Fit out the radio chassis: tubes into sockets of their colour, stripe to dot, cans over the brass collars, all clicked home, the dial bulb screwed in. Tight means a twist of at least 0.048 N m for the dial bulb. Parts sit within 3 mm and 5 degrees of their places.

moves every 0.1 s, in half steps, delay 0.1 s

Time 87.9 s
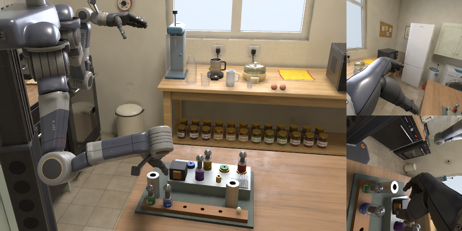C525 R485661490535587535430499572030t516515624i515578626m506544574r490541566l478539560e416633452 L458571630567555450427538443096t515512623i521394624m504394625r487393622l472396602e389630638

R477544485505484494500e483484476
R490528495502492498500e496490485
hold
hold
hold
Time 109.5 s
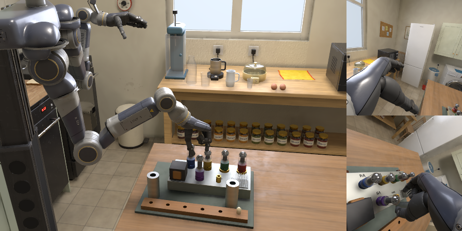C525 R523655511513597477588500548026t515518624i515576626m506543574r490540566l479539559e428641495 L458571631567555450427538443096t515512623i521394624m504394625r487393622l472396602e389630638

hold
hold
R498514500t500505500i500495500
R498528500500500498500i500494500
R496536498t500505500i500494500
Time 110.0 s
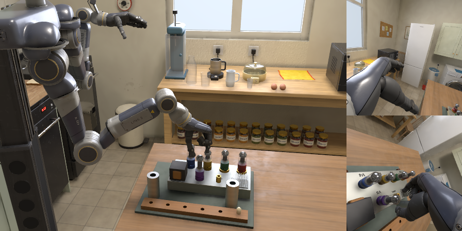C525 R523657511512597477588500547023t515520624i515573626m506543574r490540566l479539559e428641495 L458571631567555450427538443096t515512623i521394624m504394625r487393622l472396602e389630638

R496536498t500504500i500494500
R498530498t500504500i500494500
R498522500i500494500
Rt500504500
Rt500503499i500495498
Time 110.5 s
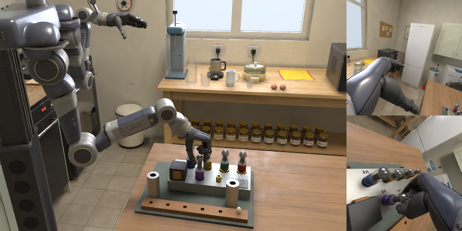C525 R523665511512597477588500547015t515525624i515566626m506543574r490540566l479539559e424642494 L458571631567555450427538443096t515512623i521394624m504394625r487393622l472396602e389630638

R498500498t500507498i501491497m500500498r500501498l500501498
Rt501511497i502487496m500500497r500500497l501500497
R498500498t501512497i502489497m500500497l501500497
Rm500500497r500500497l501501497
Rm500500497r500500497l501501497
Rm500500497
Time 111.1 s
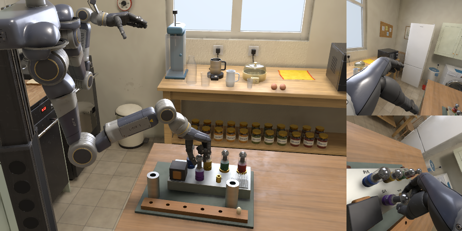C525 R523665511512597477588500547013t515526624i516564625m506543571r490540563l479539556e424642494 L458571631567555450427538443096t515512623i521394624m504394625r487393622l472396602e389630638

Rm500500497r500500497l500500498
R498500498500494500500
R498500498500490498500m500500497r500501497l500500498
hold
R498498498500498500500m500500497r500501498l500501498
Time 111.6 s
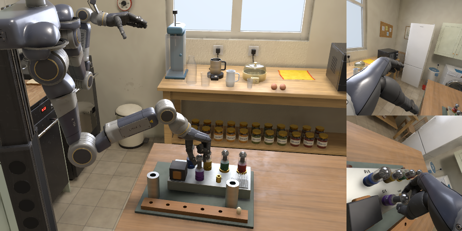C525 R523665511514597478586499551013t515526624i516564625m506544567r490540559l479540553e424642494 L458571631567555450427538443096t515512623i521394624m504394625r487393622l472396602e389630638

hold
hold
Rt501508498i501492498m500501499r500501499
R498500498t500503499i500497499m500501500r500501500
Rt500499500i500501500m500500501r500500501
Rt500498500i500502500r500499501
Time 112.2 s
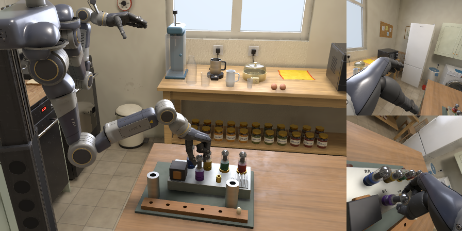C525 R523665511514596478586499552014t515526624i515565625m506544563r490542556l478541551e424642493 L458571631567555450427538443096t515512623i521394624m504394625r487393622l472396602e389630638

Rt500497500i500503500
Rt500496500i500504500
Rt500496500i500506500m500499504r500500503l501498502
Rt500498500m500500506r500499503l500499505
Rm500500506
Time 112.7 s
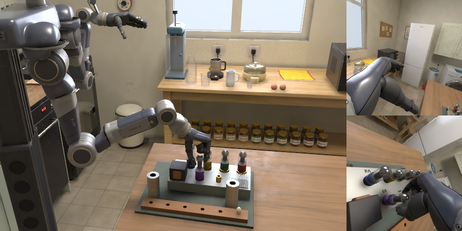C525 R523665511514596478586499552020t515521624i515570625m506544565r491541558l479540552e424642493 L458571631567555450427538443096t515512623i521394624m504394625r487393622l472396602e389630638

Rm500500506r499500505l500500503
Rm500500504l500500502
Rr500500504
R498498500r500500502l500500502
R498484500m500500501r500500502
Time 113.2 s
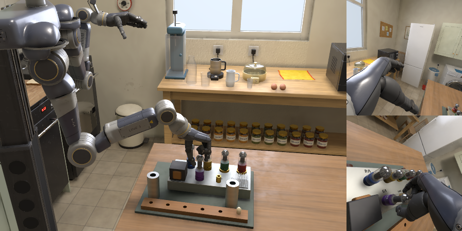C525 R523665511514596478586499552023t515520624i515573625m506543573r490540564l478539557e424642493 L458571631567555450427538443096t515512623i521394624m504394625r487393622l472396602e389630638

R498468498l501500502
R498454498
R498448498
R498464498
hold
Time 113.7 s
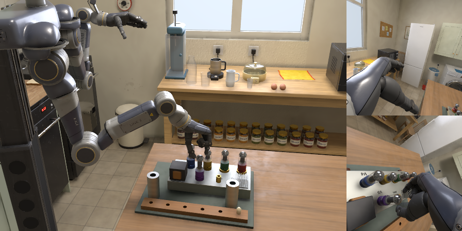C525 R523656511514596478586499552023t515520624i515573625m506543574r490540566l479539559e427641494 L458571631567555450427538443096t515512623i521394624m504394625r487393622l472396602e389630638

hold
hold
R500492498506510503500t500504500i500495500
R500486498513522506500
R500486496515528506500
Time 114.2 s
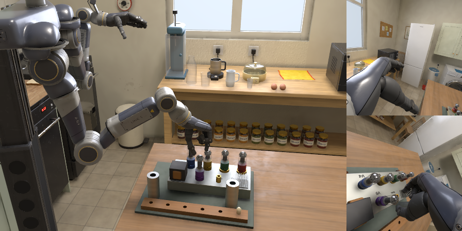C525 R523653511511597480588499547020t515522624i515571625m507543574r490540566l479539559e429641494 L458571630567555450427538443096t515512623i521394624m504394625r487393622l472396602e389630638

R499490494517530506500t500503501i500495500
R499496494517530506500i500495500
R501504494517530506500t500503500i500495500
R500510496515528506500t500505500i500495500
R498512496513524506500t500506500i500495500
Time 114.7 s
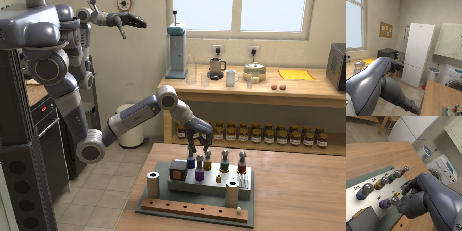C525 R523653510502600495598499520012t515527625i516564625m507543574r490540566l479539559e431640496 L458571631567555450427538443096t515512623i521394624m504394625r487393622l472396602e389630638

R498508496508514503500i500495500
R498502498t500505500i501495500
Rt500505500i501495500
Rt500505500i501495500
Rt500505500i500495500
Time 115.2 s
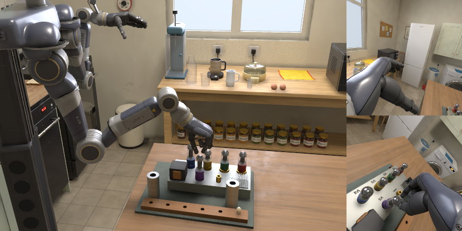C525 R523654510500600500599500511000t515534625i516557626m507543574r490540566l479539559e430641496 L458571631567555450427538443096t515512623i521394624m504394625r487393622l472396602e389630638

Rt500505500i500495500
Rt500505500
hold
Rt500506498i501493498m500500499r500500499
R498500498i501494498m500500497r500500497l500500498
R498510498
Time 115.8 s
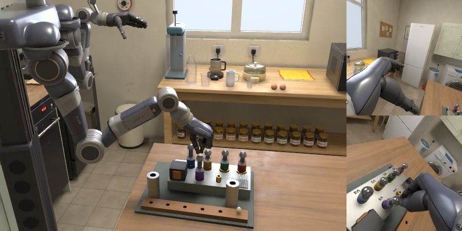C525 R523654510500600499599500511000t515540625i517551626m507543574r490540566l479539559e430641496 L458571631567555450427538443096t515512623i521394624m504394625r487393622l472396602e389630638

R498518498i500496499m500500497r500500497l500500497
R496520498t500505499i500499500m500500499l500500499
R496522498m500500501r500501500l500500501
R496528498t501511497i502493497m500501500r500501500l501500500
R496534498i502491497m500500497r500501498l501501498
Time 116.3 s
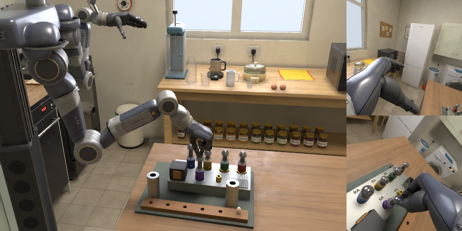C525 R523657510501600500599499511000t515539625i517550625m507543571r490540563l478539557e429641496 L457571631568555450427538443096t515512623i521394624m504394625r487393622l472396602e389630638

R496534498
Rm500500497r500500497
Rl500500499
hold
R496530498
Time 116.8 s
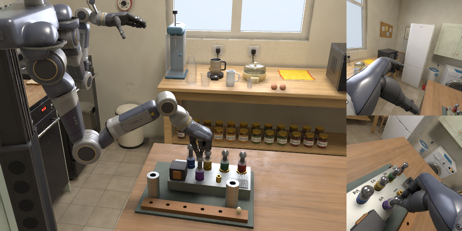C525 R523657510502600500599498511000t515538625i518549625m507544568r490541560l479540554e428641496 L457571631568554450427538443096t515512623i521394624m504394625r487393622l472396602e389630637

R496512498r500501500
R494492501
R490478519t500504499i499500500m500500501r500500501l500500501
R483468540i499500500m500500503r500499503l500499502
R471474563t501507498i500497499m500500504r500499503l500499503
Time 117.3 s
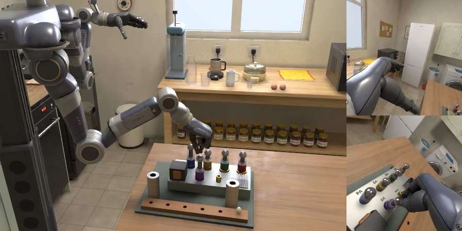C525 R522654513500600499599500511000t515539625i517551625m507544568r490541561l478540555e430641496 L458571630567555450427538443096t515512623i521394624m504394625r487393622l472396602e389630638

R468490575t502514496i502489496m500500501r499500500l501500500
R472506567i502488496m500500497r500500497l501501498
R481516548t501512496m500500497
R489522523t501510496i501490496m500500497r500501497l500500498
R496522504t500502499i499500500m500500499r500501499
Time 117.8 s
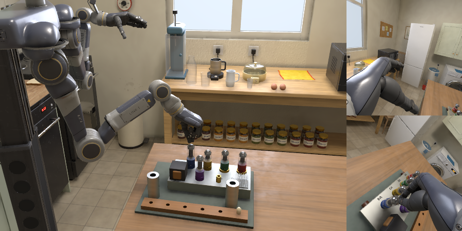C525 R516654530500600499599500511000t514541625i517550625m507544568r490541560l479540554e428641499 L458571631567555450427538443096t515512623i521394624m504394625r487393622l472396602e389630638

R498520498t501502499i500502500m500500502r500500503l500499502
R498520498t501502499m500500505r500499505l500499504
R496528498t501506498i500498499
R496534496t501511497i501491497m500500501r500500501l500500501
R496532496m500500498r500501498l501501498
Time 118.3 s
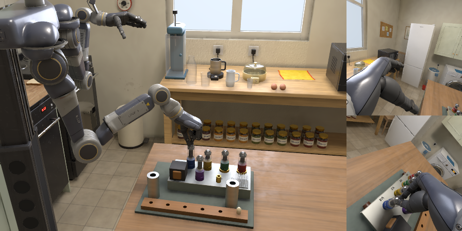C525 R516657531502600500599498511000t514538625i517549625m507544572r490540564l478539557e426641498 L457571631568554450427538443096t515512623i521394624m504394625r487393622l472396602e389630638

Rt502513497m500500497
Rm500500497r500500497
R494534495
R494530495
R494512495
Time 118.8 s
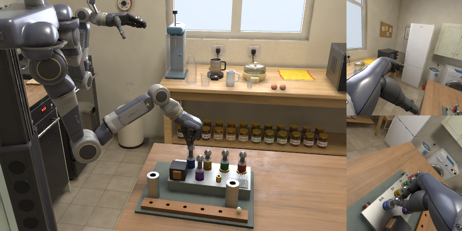C525 R516657531502600500599498511000t513538626i517549625m507544568r490541560l479540555e426641498 L457571631568554450427538443096t515512623i521394624m504394625r487393622l472396602e389630637

R498492496
R517482492t502504499i500501500m500500501r499500501
R538478488m500500503r500500503l500500502
R554488484m500500504r500500504l500499503
R562502483m500500504r500500504l500499503
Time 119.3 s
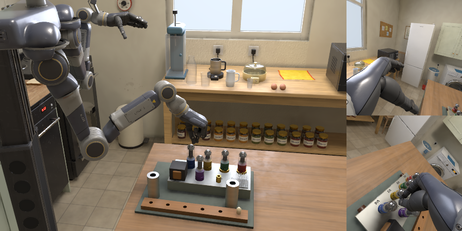C525 R522654529500600499599500511000t514539625i517550625m507544570r490541562l479540556e431640499 L458571631567555450427538443096t515512623i521394624m504394625r487393622l472396602e389630638

R550518487t501504499m500500503
R529530491l500500501
R511530495m500500502r500500501l500500501
R500524496
R496520498
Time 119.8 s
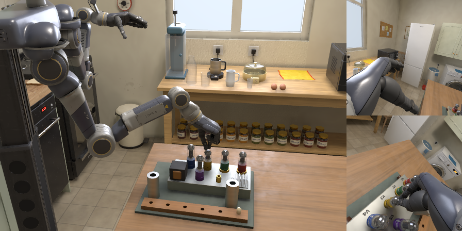C525 R532660527500600499599500511000t514539625i517550625m507544574r490541565l478539559e437638500 L458571631567555450427538443096t515512623i521394624m504394625r487393622l472396602e389630638

R496520498
R496526498
R496534498
R496534498t503515496i502489496m500500498r500500499l501500499
Rt502513496i501492497m500500497r500500497l501500497
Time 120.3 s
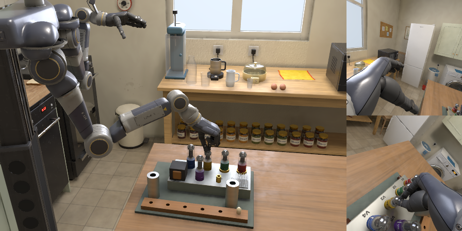C525 R532662527502600500599498511000t513537626i517548625m507544574r490541566l478539559e436638500 L457571631568554450427538443096t515512623i521394624m504394625r487393622l472396602e389630637

Rm500500497
Rm500500497r500500497
R494530497m500500497r500500497l500501498
R494512497
R496492496m500500497r500501498
R509474495t502505499i500503501m500500499r500501500
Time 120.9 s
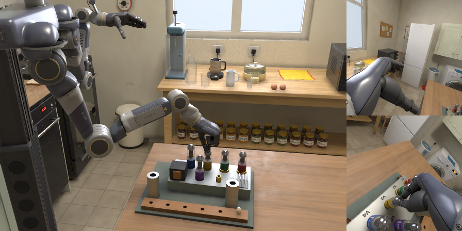C525 R532662527501600500599499511000t513538625i517548624m507544569r490540561l479540555e437638500 L457571631568554450427538443096t515512623i521394624m504394625r487393622l472396602e389630638

R525460493m500500502r500500502l500500502
R544468487m500500504r500499504l500499503
R560486482i500501500m500500505l500499503
R556504484t502506498i500498499r500500503
R542514488t502505499i500499500
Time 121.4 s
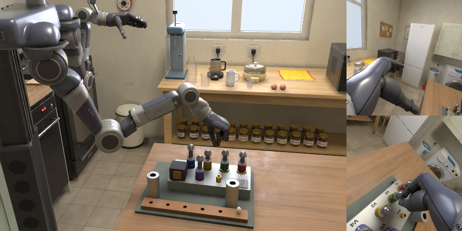C525 R542655525500600499599500511000t513539625i517550625m507544572r490540564l479539558e446633502 L457571631568555450427538443096t515512623i521394624m504394625r487393622l472396602e389630638

R521520494t502504499i500501500l500500501
R502520498
R494520497m500500501
R496522498
R496530498
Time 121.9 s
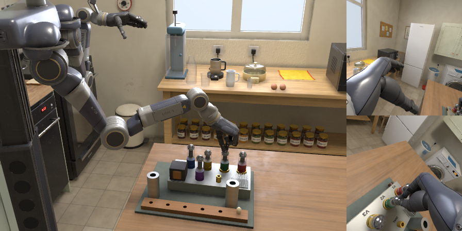C525 R548660523501600499599500511000t514539625i517550625m507544573r490541565l478539559e449631502 L458571631567555450427538443096t515512623i521394624m504394625r487393622l472396602e389630638

R496536498
R496536498t502513497i501491497m500500497r500500497l501501498
R494536497
Rm500500497l501500497
Rt503513496m500500497r499500497l500500498
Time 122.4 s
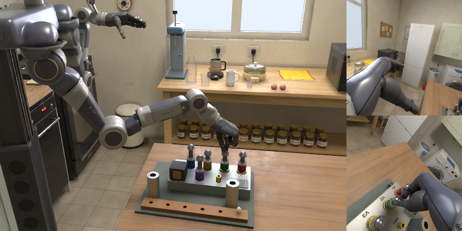C525 R548660524502600500599498511000t513538626i517548625m507544572r491541563l479540558e449631502 L457571631568554450427538443096t515512623i521394624m504394625r487393622l472396602e389630637

R494532495
R494514495m500500497l500501498
R496494496
R511480493t502505499i499502501r500501500
R527470491m500500502r500500502l500499502
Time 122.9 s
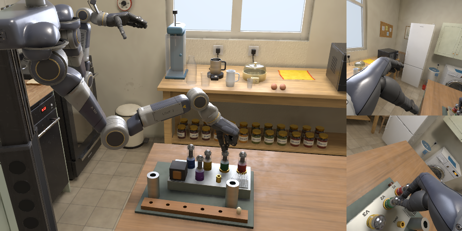C525 R548659523500600499599500511000t513539625i517548625m507544568r490541560l479540554e450631502 L458571631567555450427538443096t515512623i521394624m504394625r487393622l472396602e389630638

R546476487m500500504r500500504l500499503
R558490484t502505499i500499500m500500505l500499504
R554504486t503508498i501496499l501500502
R537514490t503510497i501493498m500500501l501500500
R519518494t503511496i502492497m500500497r500500498l501500498
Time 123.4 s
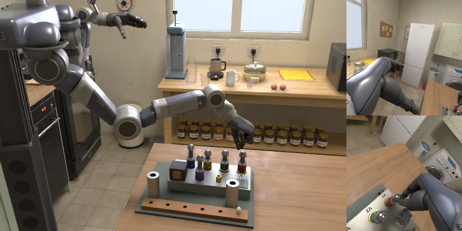C525 R562657520499600499599501511000t513541625i517551626m507544573r490541564l479539558e461622502 L458571631568555450427538443096t515512623i521394624m504394625r487393622l472396602e389630638

R502520496t502508497i501494498r500500497
R496520498t502505498i500497499m500500497l500500498
R496522498t502508498i501490497
R496530498t503511497i501491497m500500499r500501499l500501499
R496538498t503510497i502489496m500500498r500501498l500501498
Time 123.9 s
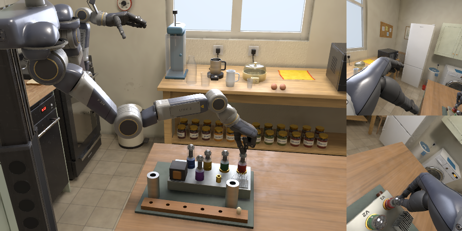C525 R564660520501600500599499511000t513540625i517550625m507544569r490540561l479540556e462621502 L457571631568554450427538443096t515512623i521394624m504394625r487393622l472396602e389630638

R496538498t503509497i501494498
Rt503506498i500498499m500500501r500500501l501500500
Rt503511497i501491497l501499502
R494538495
Ri501493498l500500501
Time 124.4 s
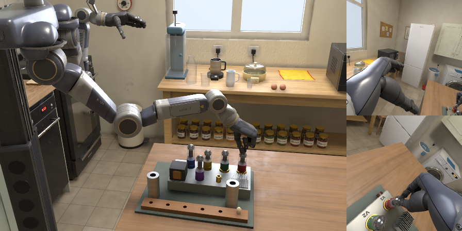C525 R564660520502600500599498511000t512540625i517549625m507544569r490541561l479540556e462621502 L457571631568554450427538443096t515512623i521394624m504394625r487393622l472396602e389630637

R494534495t503511497i501494498m500500499r500500499l500500499
R494518495t503501499i500504501m499500500r499500500l501500500
R492498495t502482501i498522502m500500503r500500502l500500502
R479480494496498500500t502469500i498530501m500500505r500498503l500500502
R455464489492496495500t501471499i498535498r500499503
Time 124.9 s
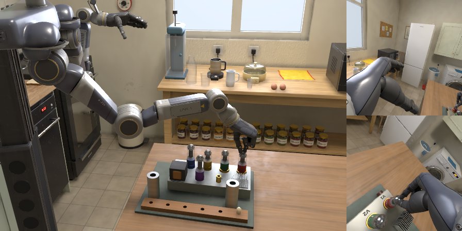C525 R563659520500600499599500511004t514533625i516559627m506544571r490541563l479540557e462621502 L458571631567555450427538443096t515512623i521394624m504394625r487393622l472396602e389630638

R423466484489496493500i500521498r500500502l500500502
R400478479483496490500i500509499
R392490478481494492500r500500501
R394496478481494494500r500500501l501499501
R396498477481494494500
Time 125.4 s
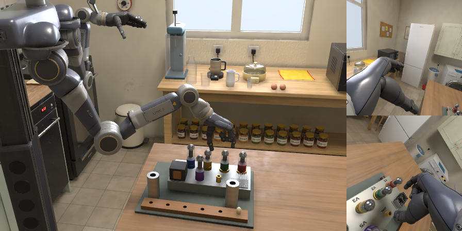C525 R540653515508599485599494516041t515509624i515586625m506544574r490540566l478540559e444635499 L457571631568555450427538443096t515512623i521394624m504394625r487393622l472396602e389630638

R396500479478494496500
R394502478478494498500
R394502476478494498500
R394506476478494498500
R394510476478494498500
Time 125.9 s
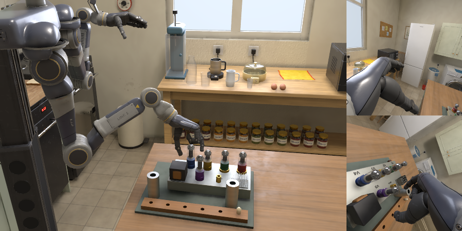C525 R512653508515593467597493523041t515508624i515586625m506544574r490540566l479539560e419643493 L458571631567555450427538443096t515512623i521394624m504394625r487393622l472396602e389630638

R396518477478496500500
R400526479480496500500
R410538480480494502500
R426548482482494502500
R453550489486496502500
